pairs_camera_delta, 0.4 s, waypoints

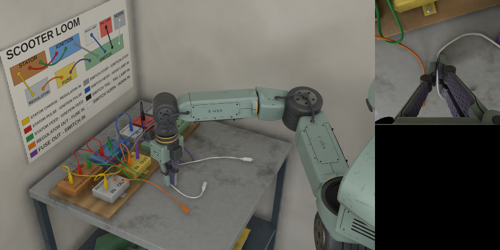R -56 161 1312, 1 83 55, 69 -41 59, 2. Base. Camera 892, -1 -83 -56

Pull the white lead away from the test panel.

position x=+0 y=+0 z=+0 rotation rx=+0.0 ry=-0.2 rz=+0.2 grip=+18 | base forward=+0 left=+0 turn_left=+0.0
